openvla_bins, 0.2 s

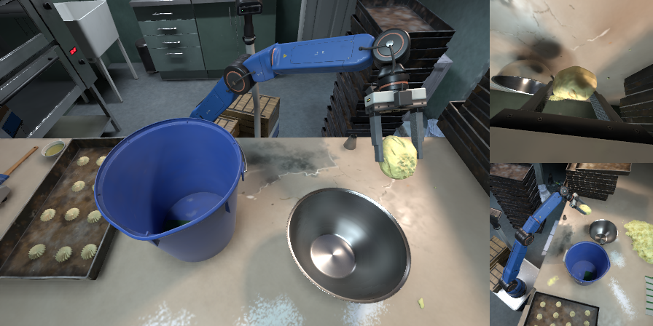R 400 -18 601, 8 100 1, 100 -8 -4, 86. Camera 637, -6 -64 -76

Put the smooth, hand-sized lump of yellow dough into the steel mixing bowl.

103 144 106 134 124 124 170
